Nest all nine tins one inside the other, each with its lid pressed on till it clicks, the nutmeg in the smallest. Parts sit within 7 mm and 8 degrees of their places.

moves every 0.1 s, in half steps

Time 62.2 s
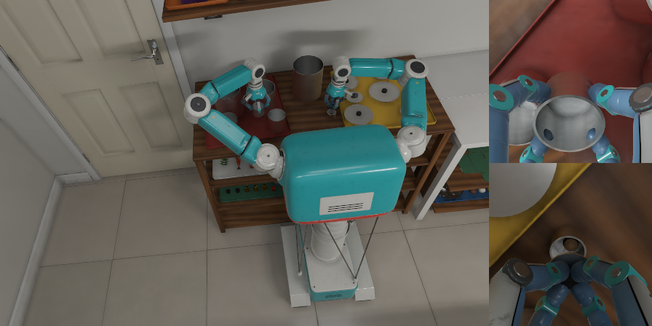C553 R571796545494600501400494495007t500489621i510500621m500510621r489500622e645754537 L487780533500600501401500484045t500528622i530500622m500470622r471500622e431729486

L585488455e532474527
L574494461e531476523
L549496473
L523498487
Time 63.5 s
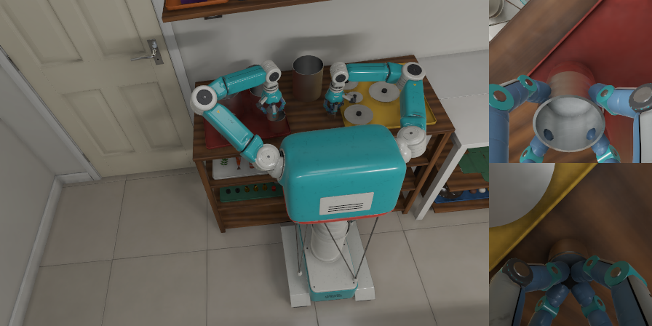C553 R570804545496600500400496495007t500489621i510500621m500510622r489500622e644759538 L500780526500600500401500484045t500528622i530500622m500470622r471500622e437724491

R499516498t500522484i470500475m500469474r531500474
R499522498500500496500t500524482i467500471m500466469r535500469 L504498500
R499528498499500494500t500527479i465500467m500463464r538500463 L530498503
R500520500t500527477i463500463m500462461r538500462 L560498505
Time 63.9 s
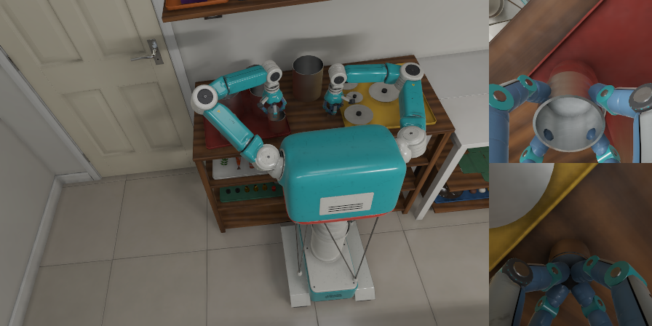C553 R570806545498600500400498495007t500490621i510500621m500510621r489500621e642759539 L501779526500600500401500484045t500528622i530500622m500470622r471500622e439723492

R502506499501500497500m500462462 L586504508
R504486500 L600508510e579478556
R522464494499500498500 L605516508e590480555
R545448488t500526480i465500467m500464466r536500466 L604524504e591488552
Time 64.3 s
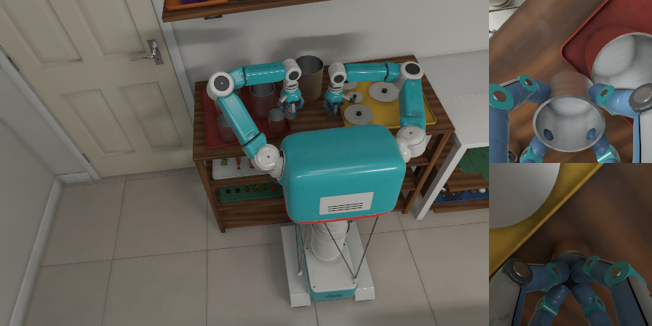C553 R572803545500600500400500495007t500490621i510500621m500510621r490500621e643757538 L523782528500600500401500484045t500528622i530500622m500470622r471500622e456719504

R570458480t500521486i471500476m500469475r531500475 L599534504e590500550
R588474476t500520487i472500478m500470477r529500477 L594544507e588510547
R598486474 L594548507e590516541
R598488474t500520486m500470476 L590550504e590520537
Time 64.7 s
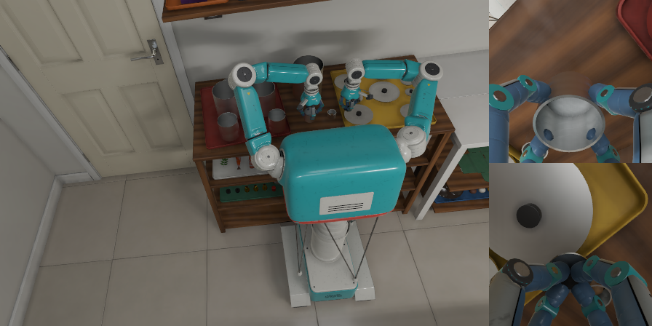C553 R590797540500600500400500495007t500490621i510500621m500510622r489500622e660754532 L544791529500600500401500484045t500528622i530500622m500470622r471500622e476721514

R595492473 L579554503e582526532
R594496474 L563556503e568530528
R578502479 L536546501e542524518
R557504484 L513532499
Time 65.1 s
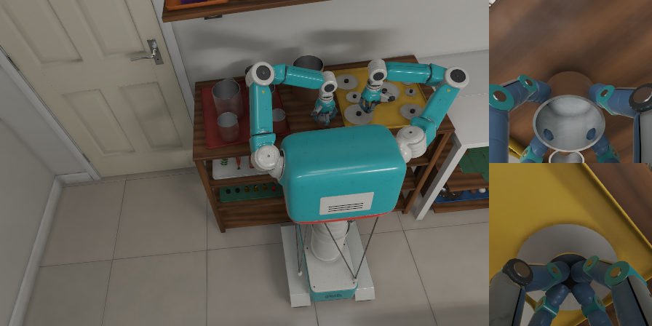C553 R609796534500600501400500495007t500490621i510500621m500510622r489500622e679753519 L558803530500600500401500484045t500528622i530500622m500470622r471500622e491726519

R528502489 L499516498
R509500496
hold
hold
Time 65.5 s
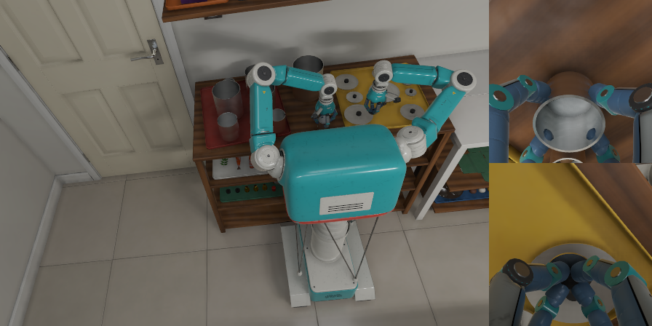C553 R613797533500600500400500495007t500490621i510500621m500510622r489500622e682754516 L558805530500600500401500484045t500528622i530500622m500470622r471500622e491727520

Lt500475488i465499481m500536480r535499480
L500500500t500491497i486500496m500514496r514500496
Lt500501500i501500500m500499500r499500500
Lt500502500i502500500m500498500r498500500
Lt500503500i503500500m500497500r497500500
R496496500 L499496498t500503500i503500500m500497500r497500500
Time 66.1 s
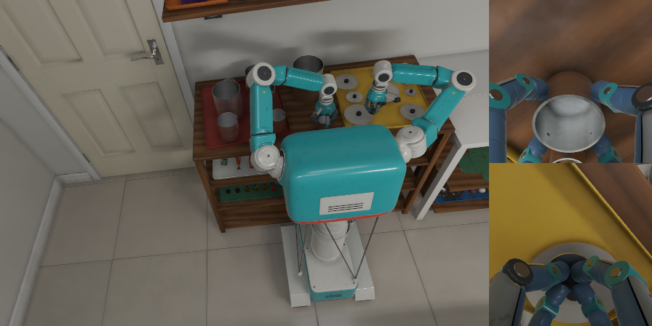C553 R613797533500600500400500495007t500490621i510500621m500510622r489500622e682754516 L558806530500600500401500484051t500531623i533500622m500467623r469500623e491727520

R474496506 L497468499t500513500i512500500m500488500r487500500
R451496512 L491438504
R426496517e433496551 L471420518503502501500m500491500
R411496522 L454416528503504501500t500504500i504500500r495500500
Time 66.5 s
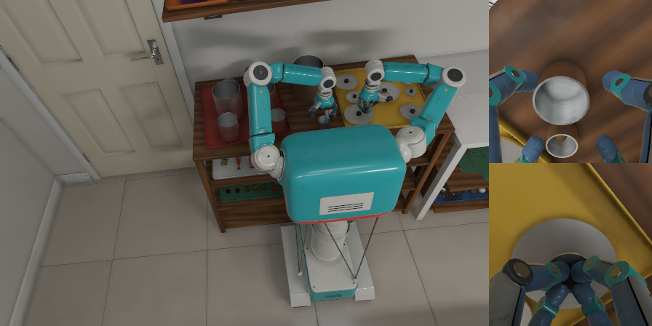C553 R603797536500600500400500495007t500490621i510500621m500510622r489500622e673753524 L555795532500600501401500485073t500543623i543500623m500457623r458500623e487724518

R405496523500502500500 L436422537503504501500e445478477
R405496523 L426434544504506503500e442482476
R406496522498500501500 L420446546504506503500e442492481
R409496523 L416454551503506501500e441500483
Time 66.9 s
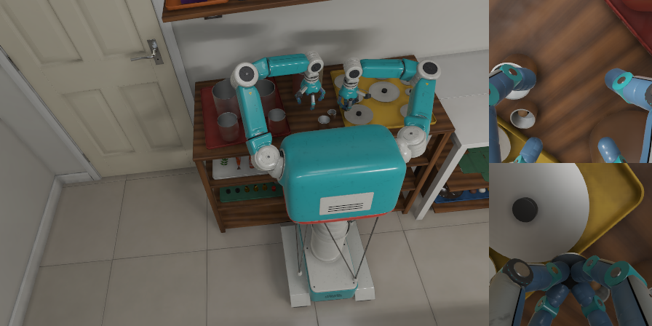C553 R583797542501600499400501495007t500490621i510500621m500510622r489500622e653753535 L540781542499600503401499488076t500544623i544500623m500455623r456500623e474720513

R423496519 L414460552503506501500
R444498513 L414462552504504503500
R470496507 L412466553504504503500
L412474553504506503500
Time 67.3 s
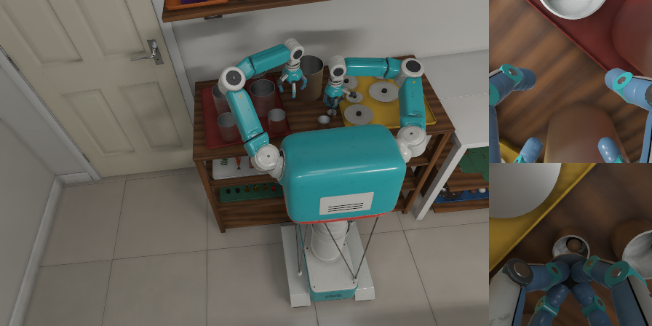C553 R570796546501600499400500495007t500490621i510500621m500510622r489500622e640753538 L521773554498600505400499492076t500544623i544500623m500455623r456500623e463722510

R499498498 L410480553504506503500e465510488
R501498497 L410482553504506503500
L408484554505506502500
L407488555505506502500
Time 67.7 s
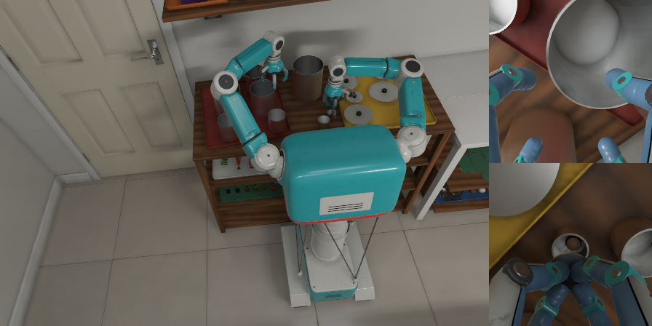C553 R570796546500600499400500495007t500490621i510500621m500510622r489500622e640753538 L501769566497600508400498497076t500544623i544500623m500455623r456500623e455725508

L409490556504504503500
L410490553504504503500e493512503
L408490554504506503500e496514506
L408488554505506502500e501516513
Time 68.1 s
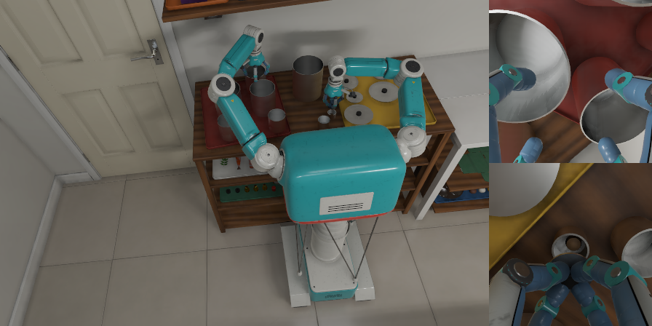C553 R570796546500600499400500495007t500490621i510500621m500510622r489500622e640753538 L481768579497599510400497501076t500544623i544500623m500455623r456500623e453729509

L409492556504506503500e513518518
L410496553504506503500
L417502550505506502500
L423510547
